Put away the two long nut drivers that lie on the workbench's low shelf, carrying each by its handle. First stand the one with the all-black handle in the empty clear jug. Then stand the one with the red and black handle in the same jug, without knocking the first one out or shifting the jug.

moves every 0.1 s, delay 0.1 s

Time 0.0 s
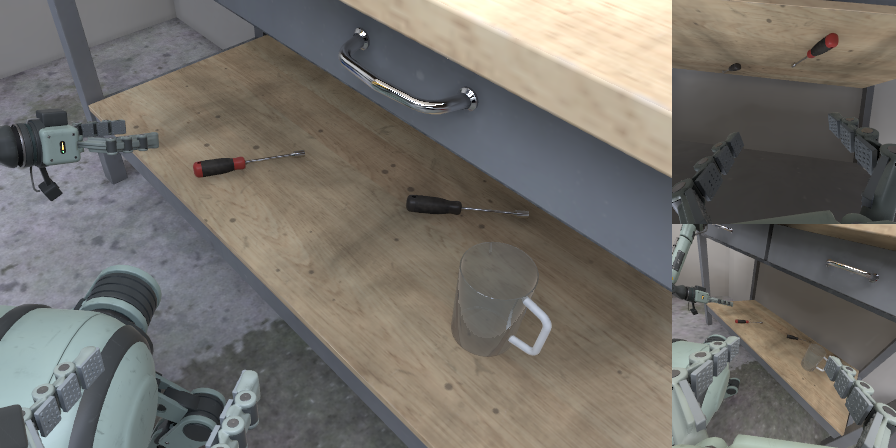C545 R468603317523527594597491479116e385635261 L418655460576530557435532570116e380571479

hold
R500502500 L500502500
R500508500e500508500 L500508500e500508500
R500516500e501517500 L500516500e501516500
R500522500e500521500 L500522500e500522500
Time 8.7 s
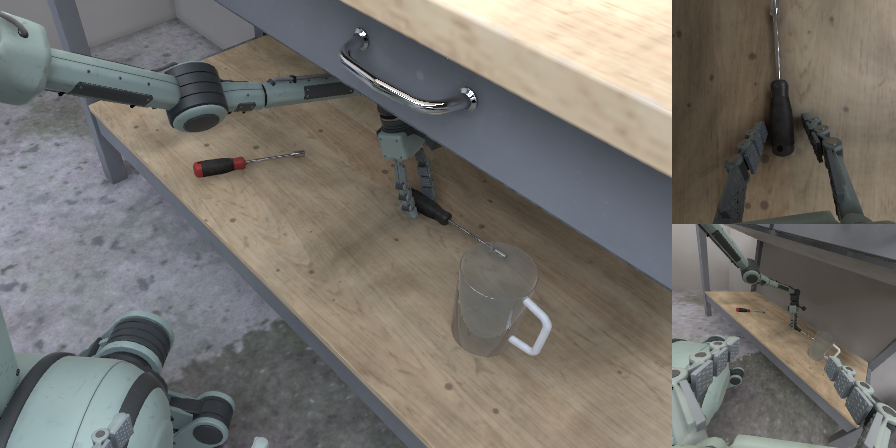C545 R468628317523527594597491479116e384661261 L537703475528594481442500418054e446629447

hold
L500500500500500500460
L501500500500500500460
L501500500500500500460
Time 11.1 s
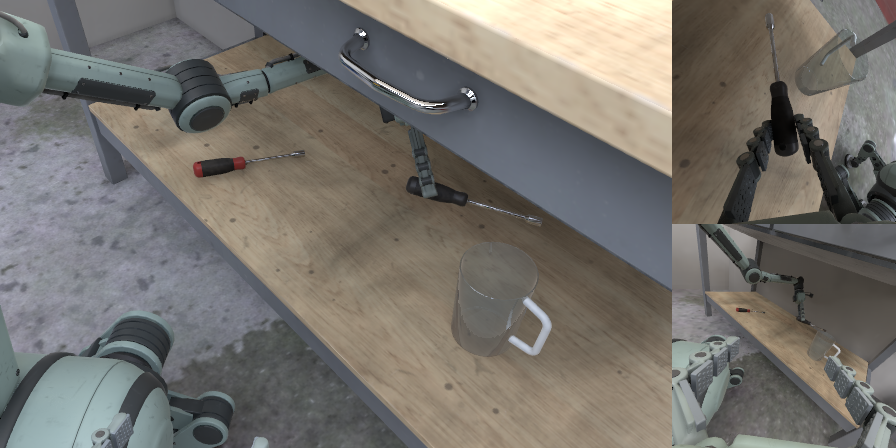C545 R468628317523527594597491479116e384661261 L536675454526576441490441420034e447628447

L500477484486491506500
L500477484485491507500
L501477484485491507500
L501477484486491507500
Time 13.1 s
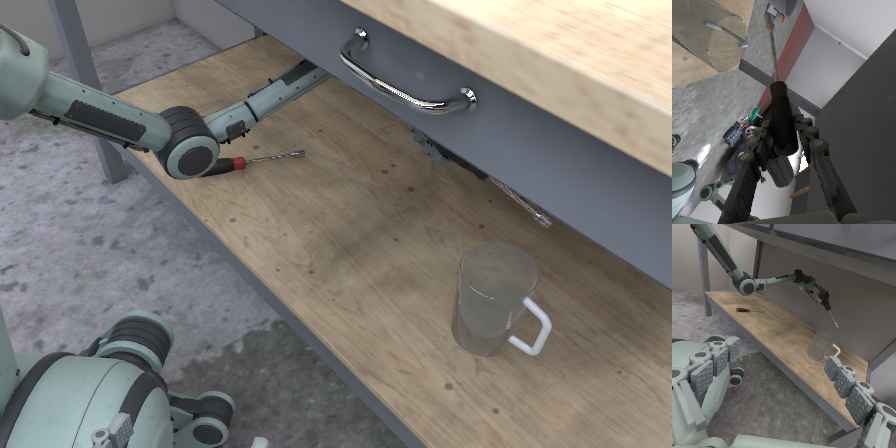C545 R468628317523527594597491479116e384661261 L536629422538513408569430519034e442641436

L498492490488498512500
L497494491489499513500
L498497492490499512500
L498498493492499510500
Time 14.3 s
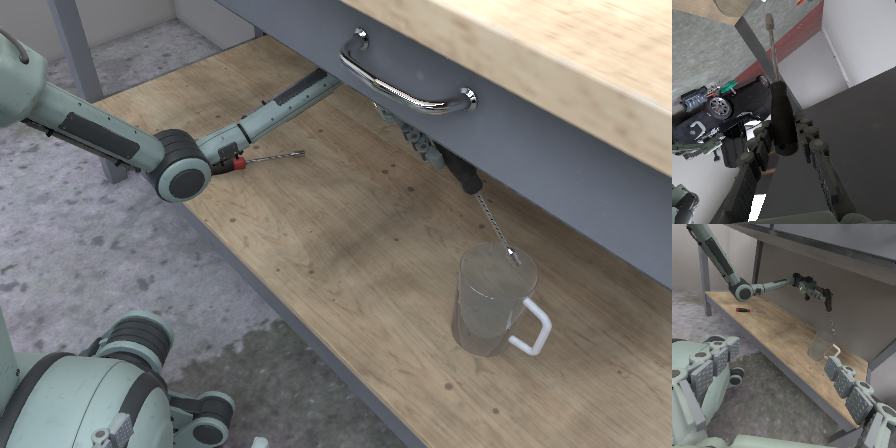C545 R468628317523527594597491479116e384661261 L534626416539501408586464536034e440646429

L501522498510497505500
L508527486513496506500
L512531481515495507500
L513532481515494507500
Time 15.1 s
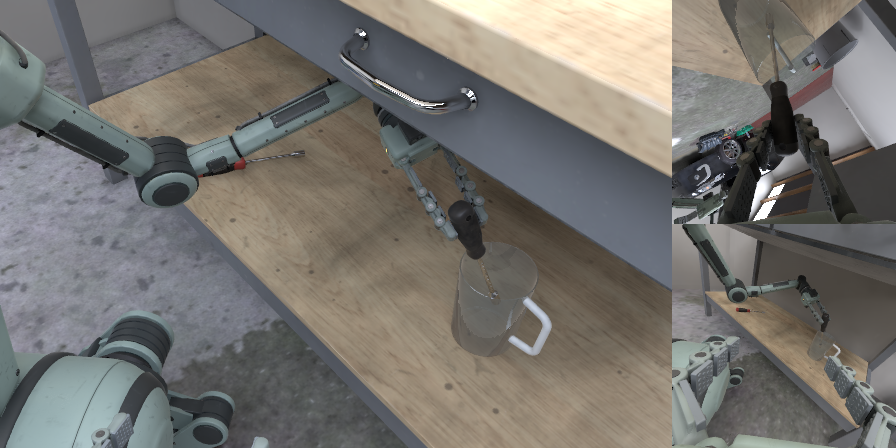C545 R468628317523527594597491479116e384661261 L541651405546542422588467534034e435649429

L509521490508497504500
L507517492507498503500
L505514493505498502500
L503510495504498502522
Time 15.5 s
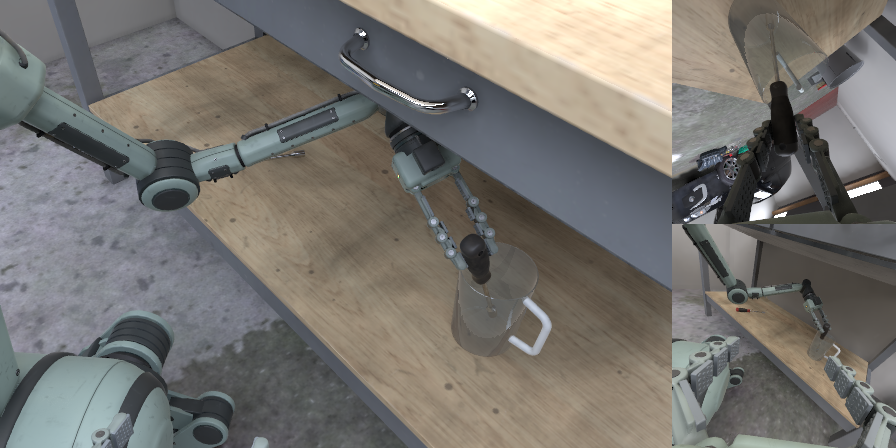C545 R468628317523527594597491479116e384661261 L545660400546554430589469534034e437649427

L502505498502499501500
hold
hold
hold
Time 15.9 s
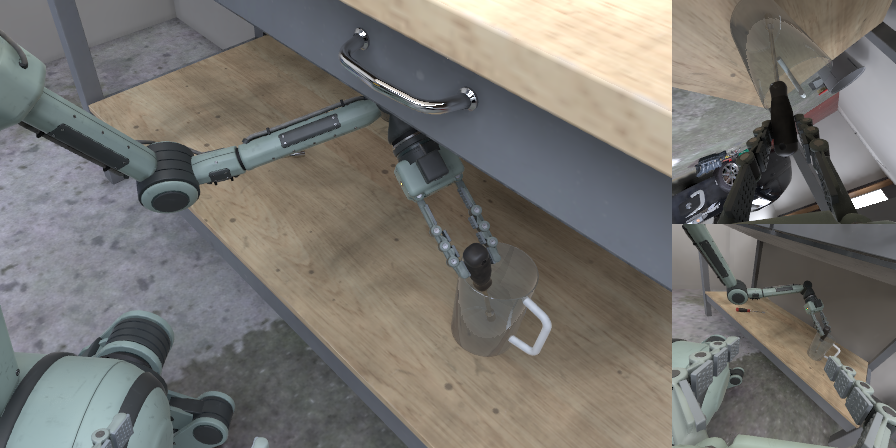C545 R468628317523527594597491479116e384661261 L546662400546556431589469534037e437649426

hold
hold
hold
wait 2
L492500512
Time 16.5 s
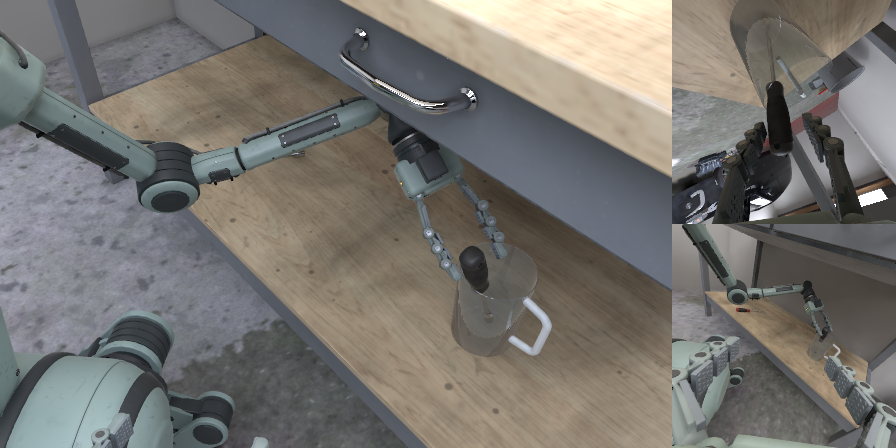C545 R468628317523527594597491479116e384661261 L546661400546556431589469534056e437649426

L483500526500499500500
L475501534499496502500
L469504536499492503500
L464507537499488505500
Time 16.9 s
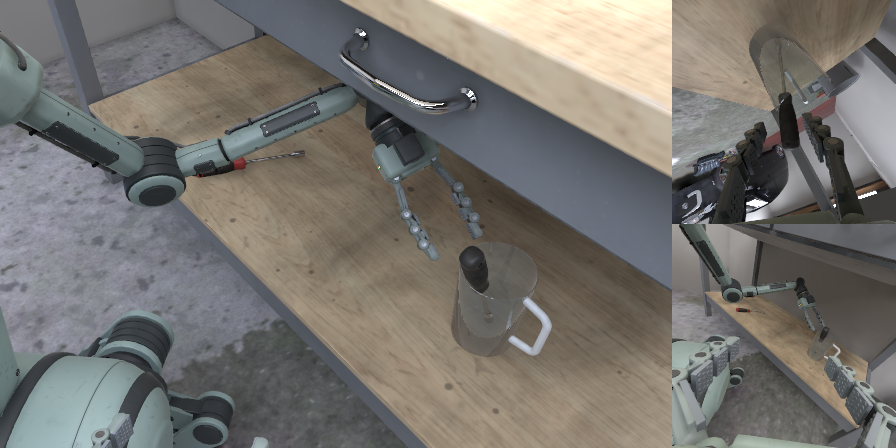C545 R468628317523527594597491479116e384661261 L535662414549557434587471540056e426652432

L462509535498486506500
L462510534498485506500
L461510535498484507500e459509498
L461510535498484507500
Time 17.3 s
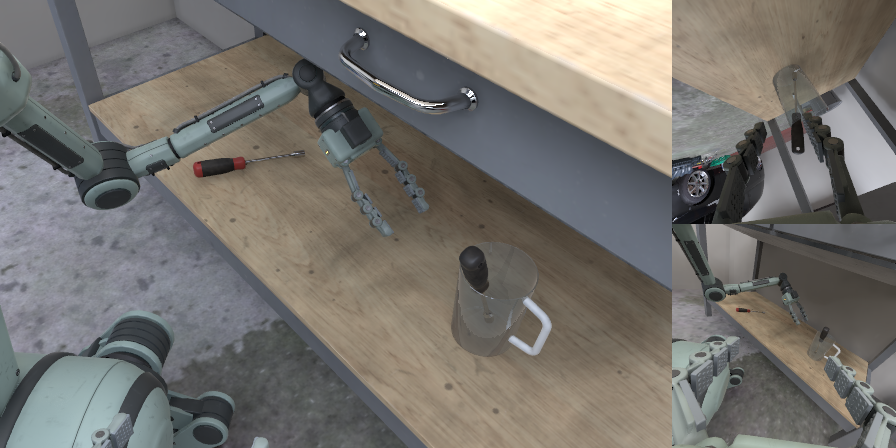C545 R468628317523527594597491479116e384661261 L518666429558560445577480560056e407656433

L461510534499484507503
L461510534499484507500
L461510534498484506504
L460510534498484506500
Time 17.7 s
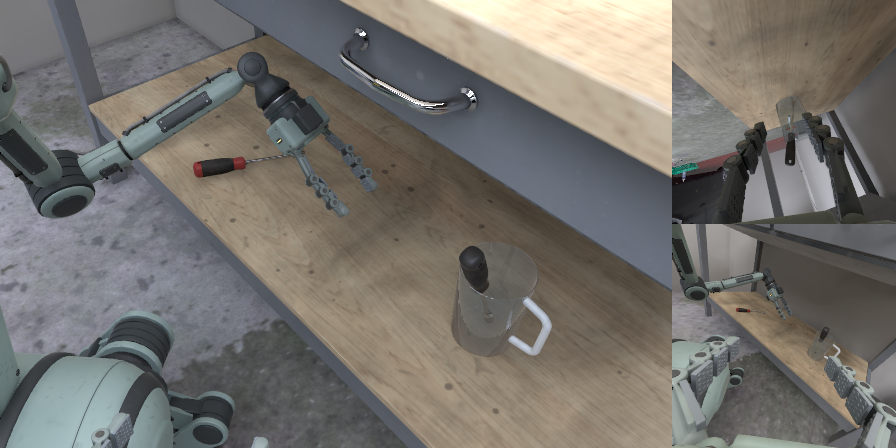C545 R468628317523527594597491479116e385661261 L502670443564564458564487576057e394658432

L460509534499483507500
L460509534499483507500
L459510534499484507500
L459510534499483507500
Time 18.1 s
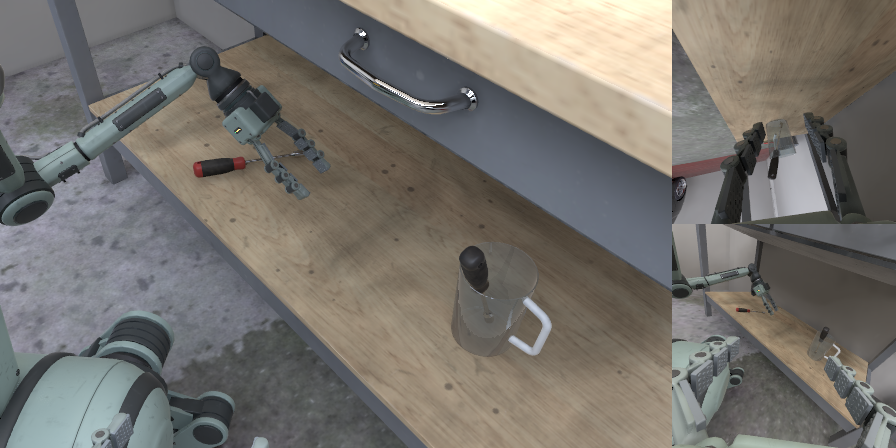C545 R468628317523527594597491479116e384661261 L484674458566570473543494590060e379657428

L459509534499483506504
L459509534499483506500
L459510534499483507500
L458510533499483507500
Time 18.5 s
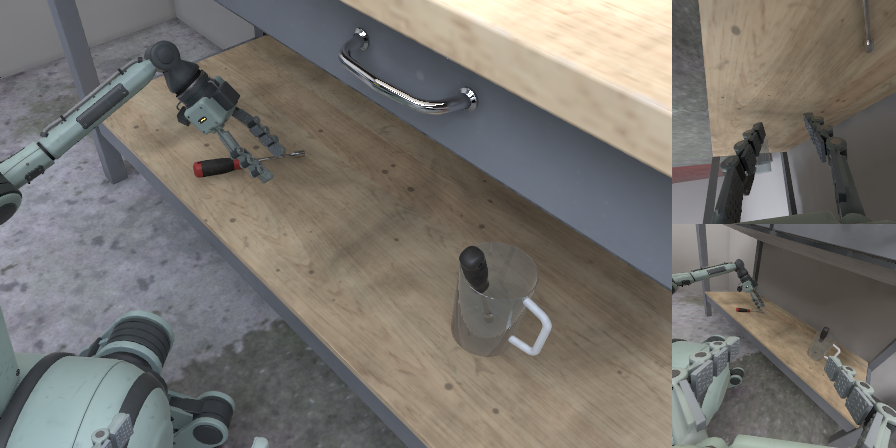C545 R468628317523527594597491479116e384661261 L465677473564576489519499598060e369656423

L458509533499483506500
L459509532499483506500
L460508532500483506500
L463507529500485506500
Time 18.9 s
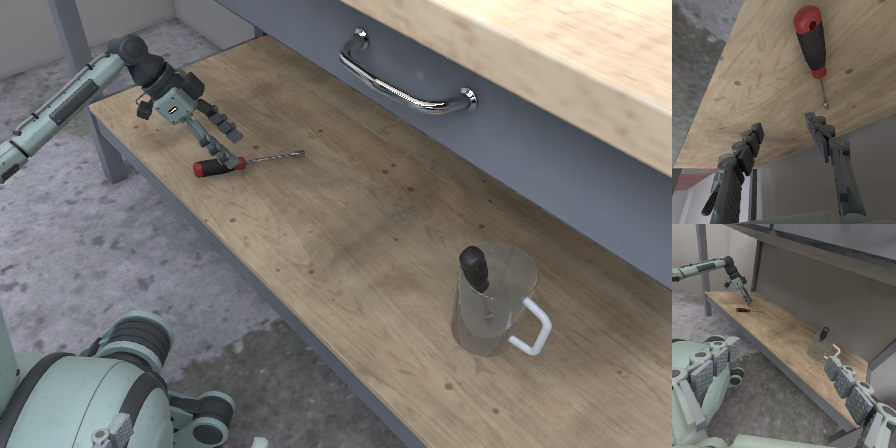C545 R468628317523527594597491479116e384661261 L447681487558581503493501600064e362654420

L466507525500486505500
L472506521500489504500
L479504516500491503500
L489502509500495502500
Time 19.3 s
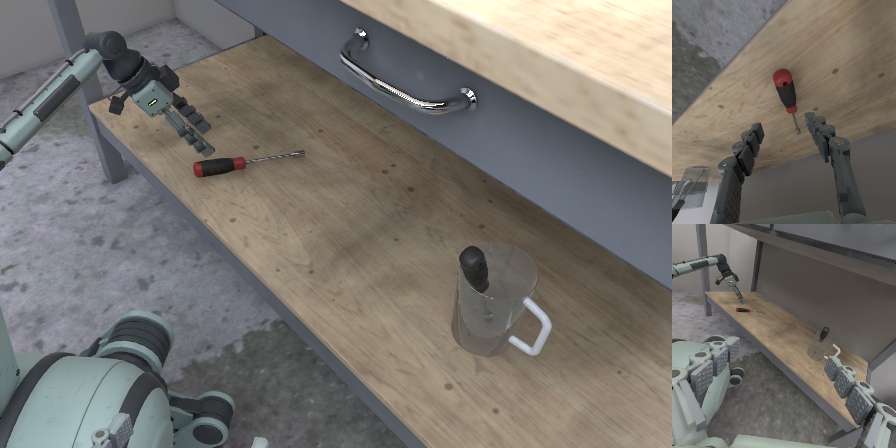C545 R468628317523527594597491479116e384661261 L433684498551585513474500597064e358653419

L497501502
hold
hold
L500500500
L500502500
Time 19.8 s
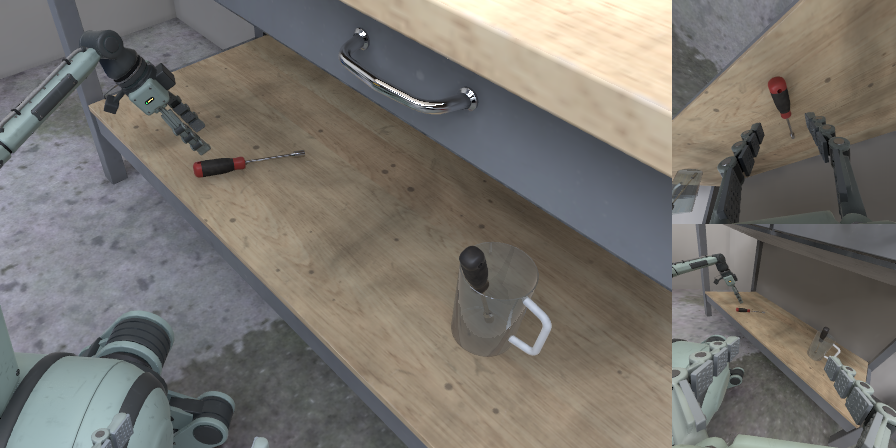C545 R468628317523527594597491479116e384661261 L431684499550585515471500596064e358653419

L502512500
L504522500500500500493
L505527501e504503496
L504526502500500500489
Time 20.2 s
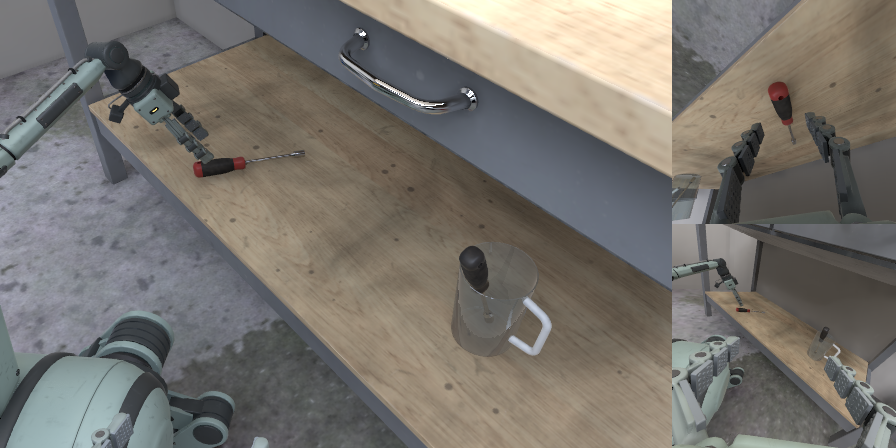C545 R468628317523527594597491479116e384661261 L432691499550585515471500596064e359654418

L504524501
L503520501500499500496
L502515500
L502512500
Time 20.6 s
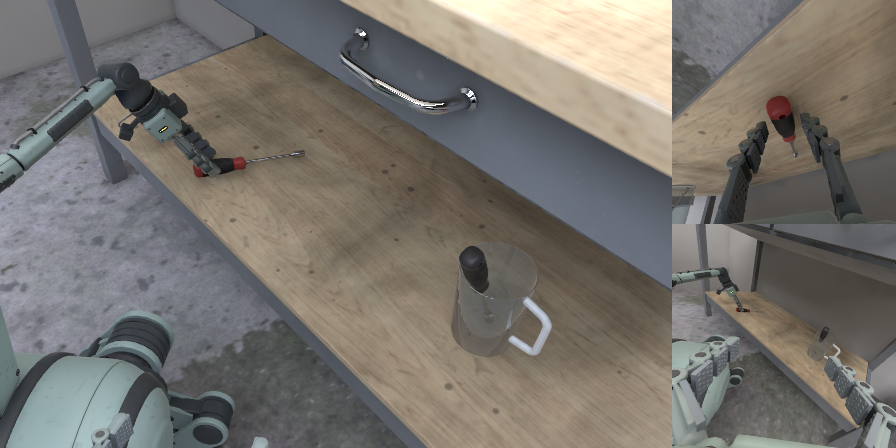C545 R468628317523527594597491479116e384661261 L434701500550585515471501596051e362655417

L501507500
hold
hold
hold
L500500500500500500460
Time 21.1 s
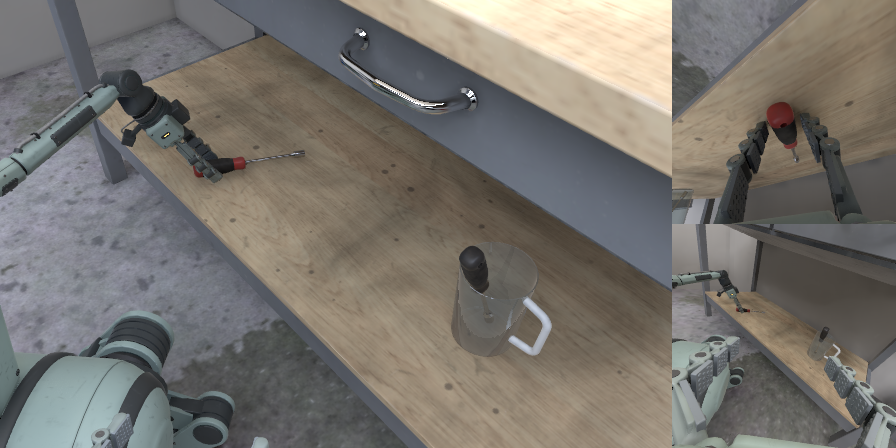C545 R468628317523527594597491479116e384661261 L434704500550586515471500596051e363656416

L500500500500500500460
L500500500500500500460
hold
L500500500500500500460
L500500500500500500464
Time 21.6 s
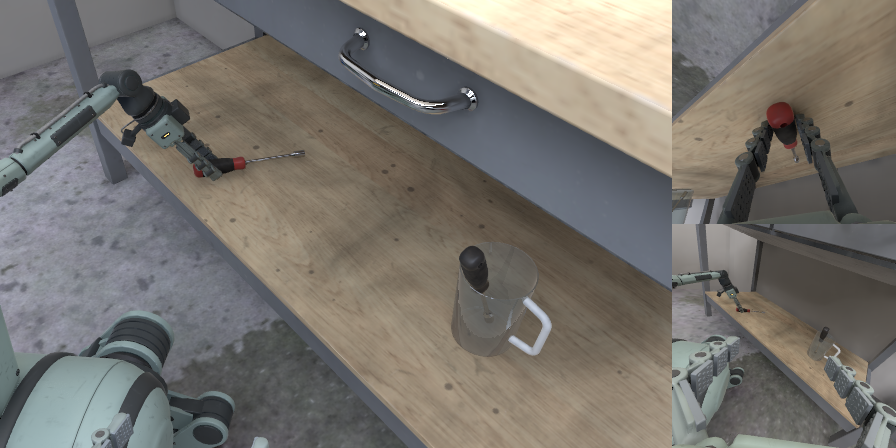C545 R468628317523527594597491479116e384661261 L434704500550586515471500596033e363656416

hold
hold
L501499500501501500500
L505494499504504499500
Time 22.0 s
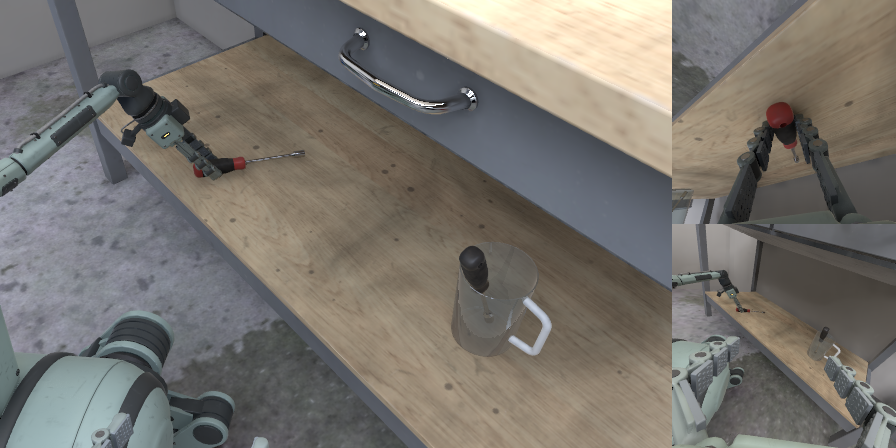C545 R468628317523527594597491479116e384661261 L434703500550586515471500596033e363656416

L510487498507506498500
L515482496510509496500
L519479495512512495500
L522478494513513495500
